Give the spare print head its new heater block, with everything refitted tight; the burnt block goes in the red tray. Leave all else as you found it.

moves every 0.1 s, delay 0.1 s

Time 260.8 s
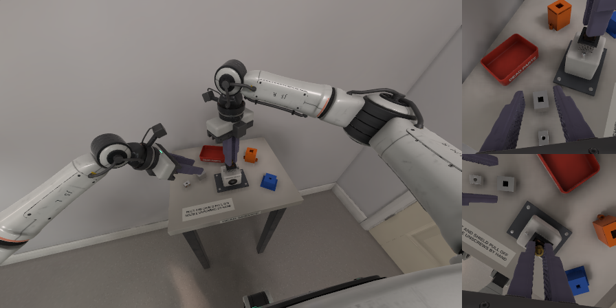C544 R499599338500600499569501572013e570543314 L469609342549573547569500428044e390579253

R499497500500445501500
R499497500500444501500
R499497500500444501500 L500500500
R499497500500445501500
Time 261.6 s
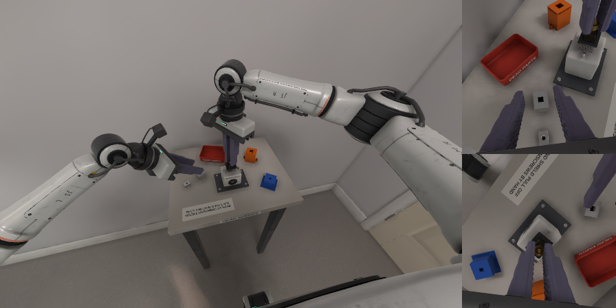C544 R499599339500600499422500562013e569542314 L469609342549573547569500428044e390579253

R500497500500445501500
R500497500500445501500
R500498499500445500500
R500501499500445500500
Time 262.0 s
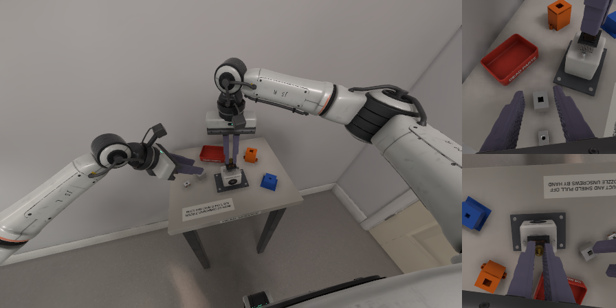C544 R499598339499600500401499485013e570541314 L469609342549573547569500428044e390579253

R500502499500445500500
R500501499500448500500
R500501500500467500500
hold
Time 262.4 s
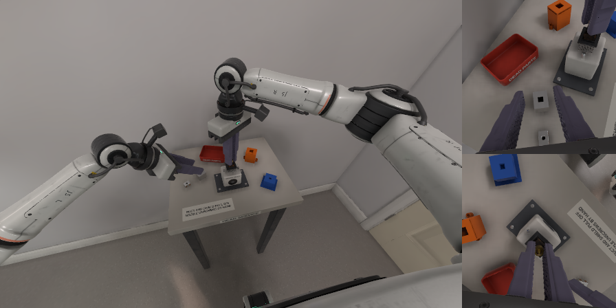C544 R499598339500600500443500418013e570541314 L469609342549573547569500428044e390579253

hold
hold
hold
R500493500
R500486500
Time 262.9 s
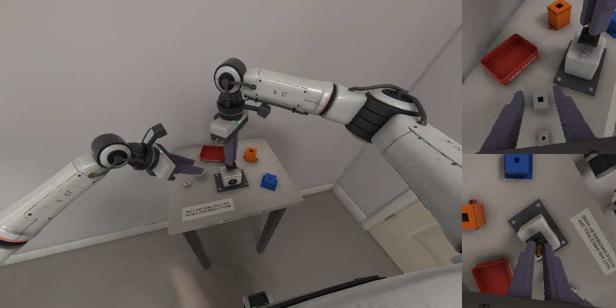C544 R499598339500600500451500413013e570541314 L469609342549573547569500428044e390579253

R500481500
R501480501500501501500 L501499500500500500492
R507482501499505504500 L508495499500503500500
R516485502499509507500 L517490499500508500500
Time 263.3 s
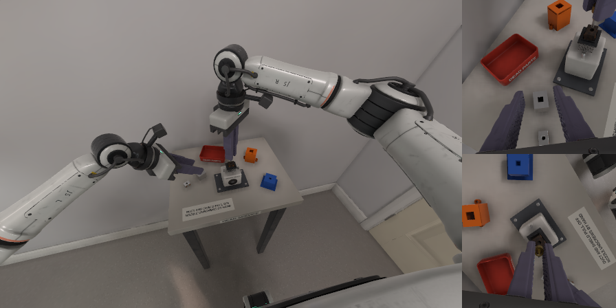C544 R499591339499600500451499413013e570538314 L469609342549573547569500428044e390579253

R523492503500512510500 L527485498500513501500
R525498504499514511500 L533481496500516501500
R526500504499515511500 L536479496500518500500
R526500504499515511500 L537478496500518500500
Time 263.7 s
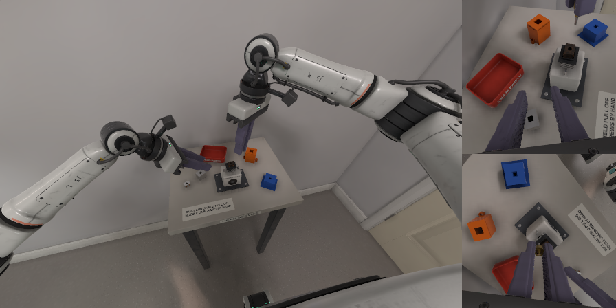C544 R508587340485599500437491423013e584539311 L479603341556574538555500417036e395576261

R526501504499515512500 L536479496499518500500
R526500504499515512500 L532481496500516500500
R526500505499515511500 L524486497500512500500
R526500505499515511500 L516490498500508500500
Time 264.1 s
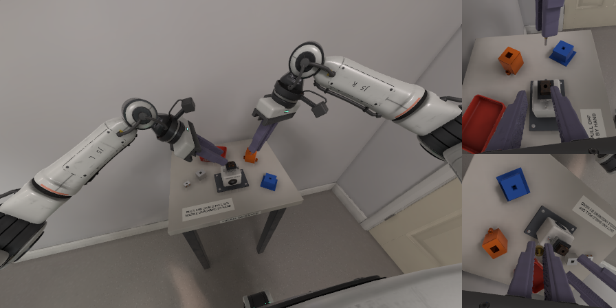C544 R519587342468595505424478439013e603544302 L495594339564574521532500405036e405570272

R526499505499515512500 L508495499500504500500
R527499505499515512500 L502499500
R526499505499515511500
R524499505500514510500
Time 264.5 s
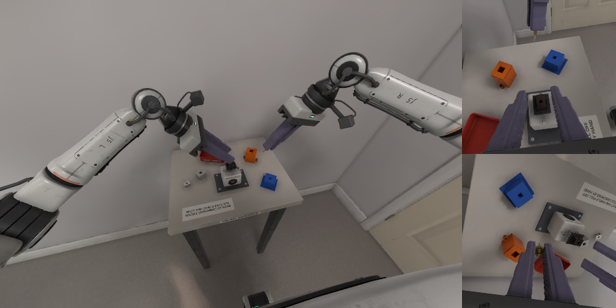C544 R531587344454588512417463458013e617546289 L499591339565574516524500403036e409568275

R518500504500510507500
R512500503500506505500
R506500501500503503500
hold
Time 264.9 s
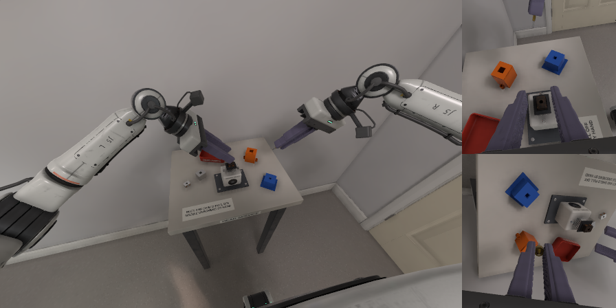C544 R539587346447582520417453471013e625546279 L499591339565574516524500403036e409568275

R500500500
hold
L500501500
L502506500
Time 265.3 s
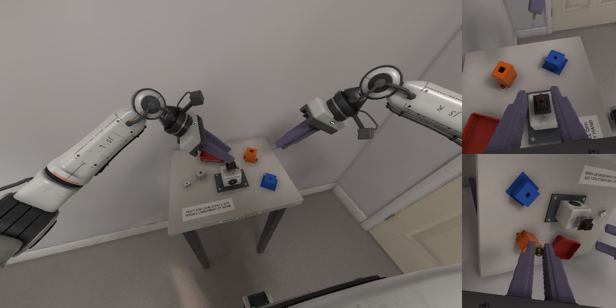C544 R540587346446582520417452472013e626545278 L499591339565574516524500403036e409568275

L504513501
L505515501500501500500
L504514501
L503512501
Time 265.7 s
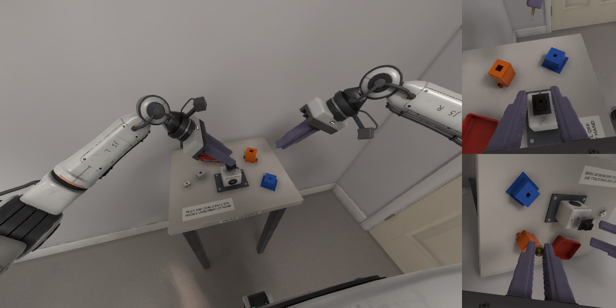C544 R540587346446582520417452472013e626545278 L500596339565574516524500403036e410570274

L503510500500500500475
L502506500
hold
hold
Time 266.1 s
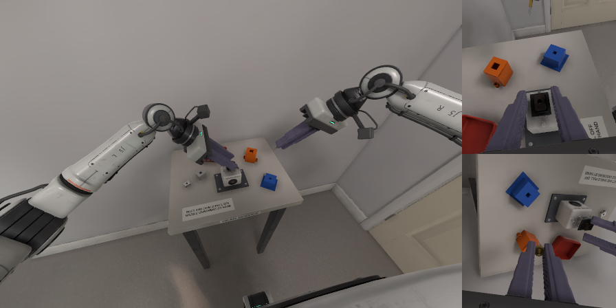C544 R540587346446582520417452472013e626545278 L502600339565574516523500403036e411572274

hold
hold
L500500500500500500495
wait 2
L499489500500499500500
L498479502500498500500
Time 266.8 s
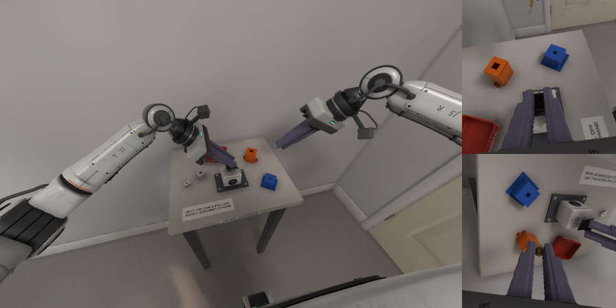C544 R540587346446582520417452472013e626545278 L501600339565574516524500403015e411572274

L495478510500493500500
L491483518500487500500
L487490523500483500500
L486496524500482499500e498501499
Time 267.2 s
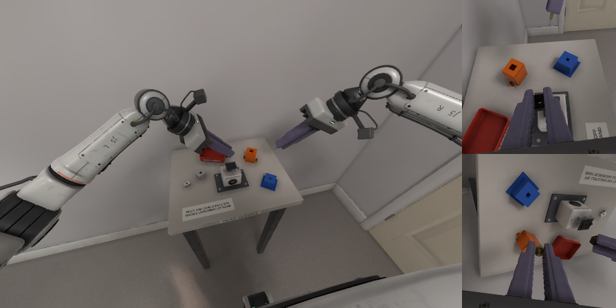C544 R540587346446582520417452472013e626545278 L498591345562574525537500407015e410568275

L487501524500482499500
L487503524500482500500
L486506524501481501500
L486510524501481501500
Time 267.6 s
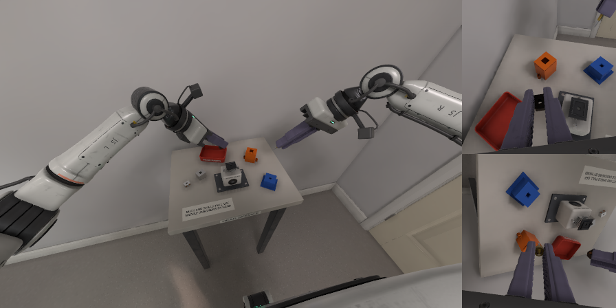C544 R540587346446582520417452472013e626545278 L492591355554574541561499421015e409568275

L486514524500482500500
L485516524500482500500
L485517523500482500500
L485517522500482500500
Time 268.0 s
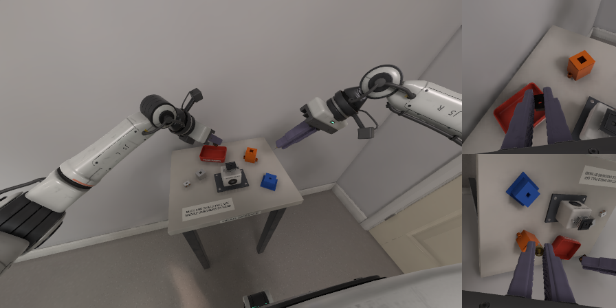C544 R540587346446582520417452472013e626545278 L486598366540574554580500440015e411569275

L487521520500484500500
L489525517500487500500
L493524510501492501500
L497520503501496501500
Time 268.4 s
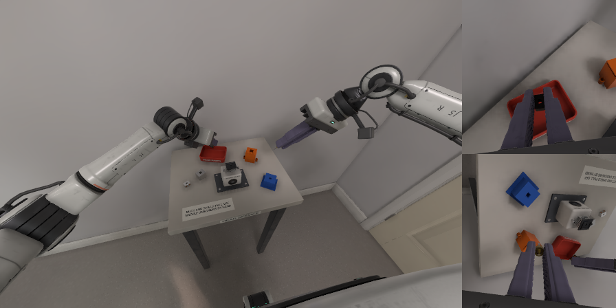C544 R540587346446582520417452472013e626545278 L481607374528574561591499459015e415572276

L499511500500499500500
hold
L500500500
L500500500
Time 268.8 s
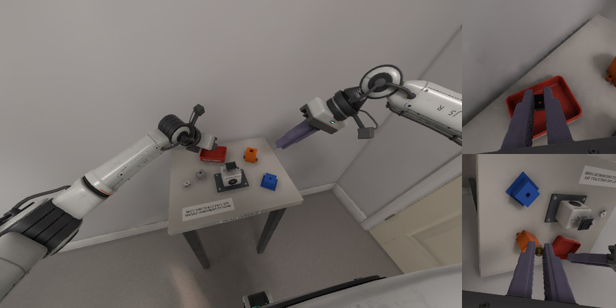C544 R540587346446582520417452472013e626545278 L480611374526574562592500461015e416574275

L500501500
L501508500
L502515500
L502517500
L500516500
